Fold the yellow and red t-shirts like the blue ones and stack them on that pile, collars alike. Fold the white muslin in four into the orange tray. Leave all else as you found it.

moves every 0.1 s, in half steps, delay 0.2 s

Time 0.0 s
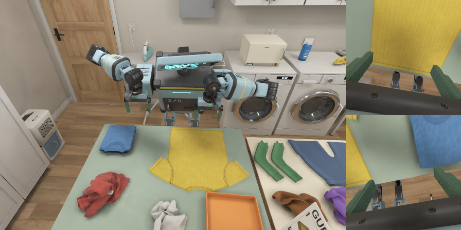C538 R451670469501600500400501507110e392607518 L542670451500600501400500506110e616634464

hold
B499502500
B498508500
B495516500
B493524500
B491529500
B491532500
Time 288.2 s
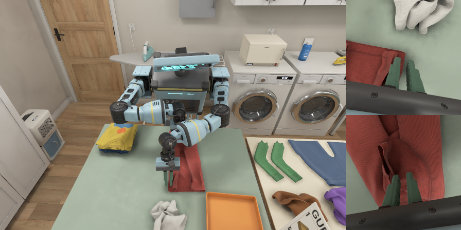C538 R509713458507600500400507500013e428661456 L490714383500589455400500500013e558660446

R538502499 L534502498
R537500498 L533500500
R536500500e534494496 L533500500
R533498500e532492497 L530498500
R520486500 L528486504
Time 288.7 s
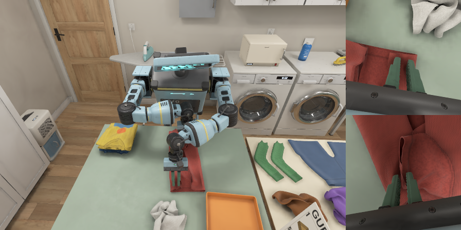C538 R519714458507600500400507500013e439661454 L500715383500589454400500500013e568659445

R508472503 L522470507
R502464504 L521466509
R500466503 L519466507
R499478502 L512478504
hold
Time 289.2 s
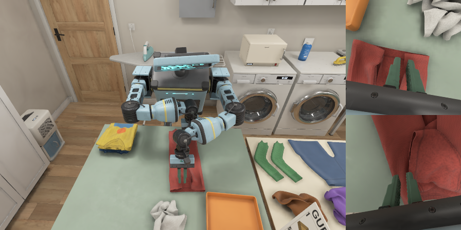C538 R524709459507600500400507500013e443658454 L507710384500589454400500500013e576656445

hold
hold
R486496502497488498506 L513494513501510498506
R470492502495476496511 L526488525501522498512
R460490502494470495500 L532484530501526498500
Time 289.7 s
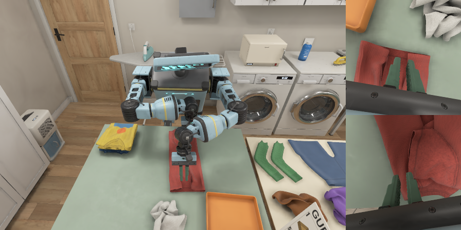C538 R523706459507600500400507500013e443656454 L508707385500589454400500500013e578654445

R460490502492468497506 L531486532503526500505e560484511
R460490502492468497500 L531486529504526498500e554488512
R462488503492470497506 L531488529502526497506e553492513
R462488503494470495500 L532488530502526497500
R463490502494470495500 L531486532501526498500
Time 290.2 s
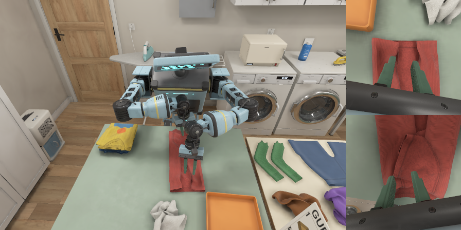C538 R514704460511599497404510473030e432656455 L516703392491590457403501522030e592652447

R468496503492470497500 L523490538503526500500
R472498504492470497500 L516496545504528498500
R476498504492468497500 L510500549502528497500
R476500504494468495500 L510500549501528498500
R475500503495470496500e465500516 L512498550503528500500
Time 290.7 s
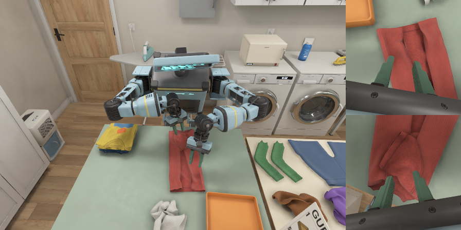C538 R505702460517598494416511447036e419657459 L523700402482591461411502546036e605651452

R475500503494470498500e465500516 L512498550504526498500
R475500503492470497500 L510498549502526497500
R474502505492470497500 L510500549502528497500
R475500503492470497500 L510498549503528500500
R476500504494470495500 L512498550503528500500e528498516
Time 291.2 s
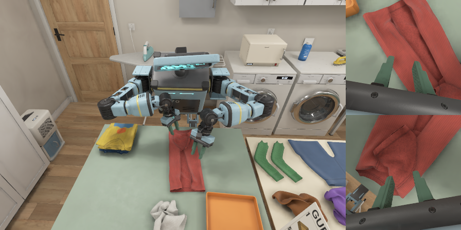C538 R498702461522597494436510424036e410659463 L526700415475591468426503567036e614651456

R475500503494470495500 L512498550502528497500e525496517
R476500504492470497500 L509500550502528497500e522498514
R483504502494474498500 L500506556501528498500
R490508503495478496500 L492510559501528498500
R494510501497480498500 L487514563504530498500
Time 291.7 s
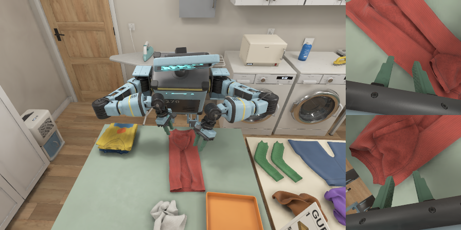C538 R492702462528596495460507409036e401662468 L528699429469592477446503584036e621652460

R496510502497480498500 L484514563504530498500
R496510502494480498500 L485514562502528497500
R494508501494480498500 L485514562501528498500e494500495
R493508502495480496500 L487514563501530498500
R496510502497480498500 L487514563504530498500
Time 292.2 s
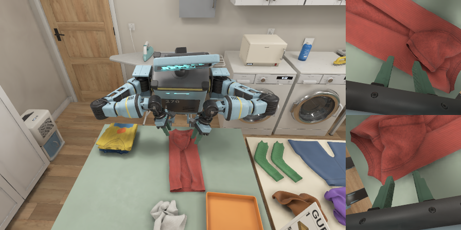C538 R490704463531595497479504402036e397665470 L525703445466593488471502596036e621654460

R496510502497480498500 L487514563504530498500
R496508502497480498500 L488514559501528498500
R496506502497488498500 L492508537501516498500
L496502512
hold
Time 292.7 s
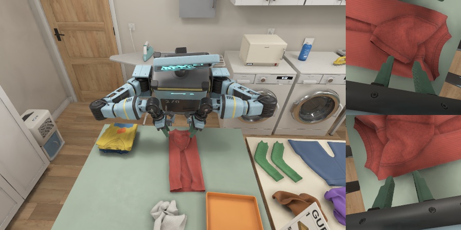C538 R489706463534594500498501400036e395668473 L522707462466594499498500600036e618655458

hold
L500500500 B499501500
B491503500
B478507500
R502496504 B467511500
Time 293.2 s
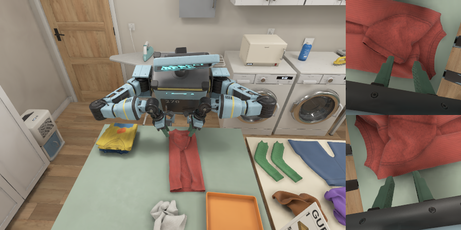C538 R489707464535594500500500400036e394668473 L521707464466594500500500600036e617655458

B467511500
R502498501499500502500 B477507500
hold
hold
hold
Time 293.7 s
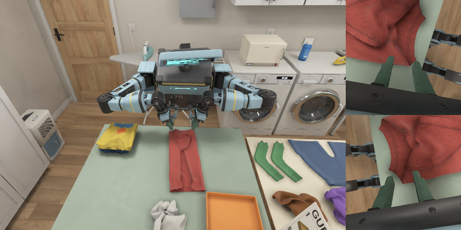C538 R494706478534594499500499400036e400668486 L527706478466594500499500600036e623655471

hold
hold
hold
hold
hold
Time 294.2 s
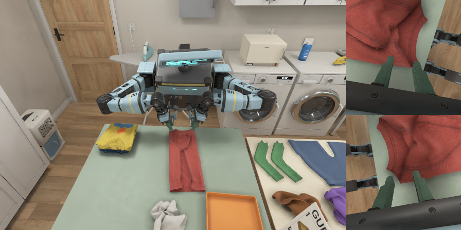C538 R494707477534594500500500400036e400668486 L526707477466594500500500600036e622655471

hold
R503514500 L500514500
R506528499 L498528499
R507534498 L497534500
R507534498 L497532500
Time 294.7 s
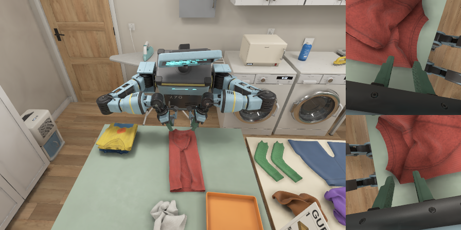C538 R494709477534594500500500400036e400669486 L526709477466594500499500600036e622656471

R503530500 L499530502
R500526500 L500526500
R500524500 L500524500499502502500
R500522500 L500522500
R500514500 L502512501500500500500
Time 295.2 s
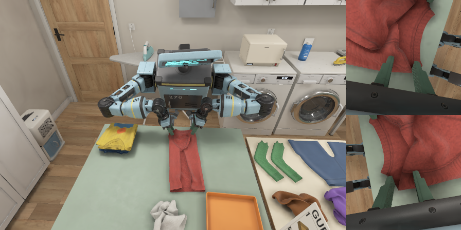C538 R495717476534594500500500400036e401674486 L526717477466594500500500600036e622661470

L502506501
L500506500
hold
R500506500502500501493 L500506500501500498494
R501504498 L500506497
R501504498503500500495 L501506496500500500492
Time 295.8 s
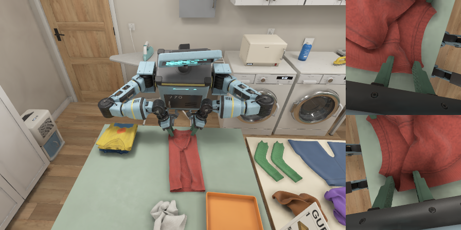C538 R495718476534594499500499400036e400675487 L526718477465594500500500600036e622663470

R500504497 L501506496
R500504497500500500495 L501506496501500498495
R499506494 L501506493
R501504496502500501494 L499506492500500500494
R501504493 L500506490
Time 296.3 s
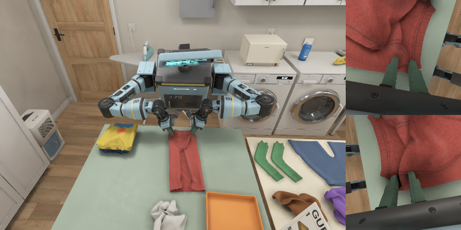C538 R495718475534594499500499400020e400675487 L526718476466594500500500600020e622663470

R499504494503498500495 L501504493500500500494
R499504494 L501506493
R501504493500500500497 L499506492501498498497
R501504493 L500504490
R499504492 L500506490500500500500
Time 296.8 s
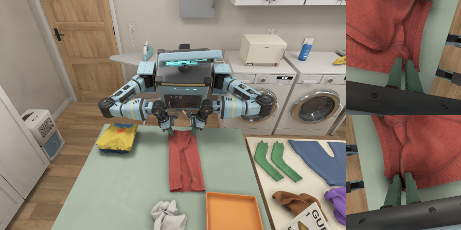C538 R495718474535594500500500400010e401675486 L526718475465594500501500600009e622663471

R499504492 L502506491
R499504492 L501504493
hold
hold
hold
